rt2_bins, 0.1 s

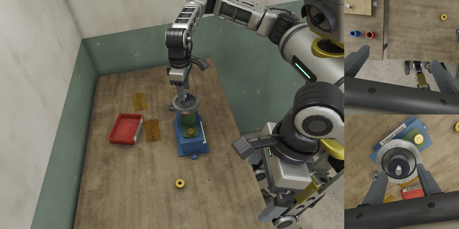R 433 -162 1030, 0 1 -100, 48 88 1, 53. L 387 309 1168, 27 -7 -96, -26 -97 0, 110. Base. Camera 543 540 1648, -5 -70 -71, -97 21 -14

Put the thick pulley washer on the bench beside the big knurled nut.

0 127 127 123 128 128 128 133 128 128 128 128 128 128 0 128 128 128
